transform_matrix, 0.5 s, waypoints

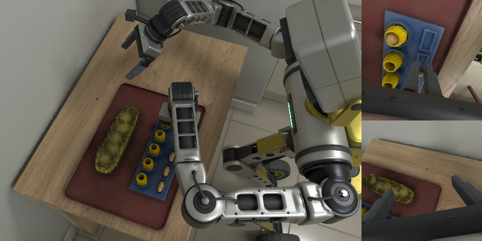R 564 -193 961, 65 16 -74, 23 -97 -1, 110. L 406 -18 823, 3 7 -100, -97 26 -1, 11. Base. Camera 398 430 1725, 0 -48 -88, -100 -3 2
right matrix: 0.723 0.228 0.652 0.564 0.165 -0.974 0.157 -0.193 0.670 -0.006 -0.742 0.961; gripper: 0.110
left matrix: -0.259 -0.965 0.033 0.406 -0.963 0.261 0.067 -0.018 -0.073 -0.014 -0.997 0.823; gripper: 0.011
base: 0.000 0.000 0.000

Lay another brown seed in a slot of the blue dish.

left matrix: -0.294 -0.954 0.051 0.406 -0.939 0.299 0.170 -0.020 -0.178 0.002 -0.984 0.814; gripper: 0.008
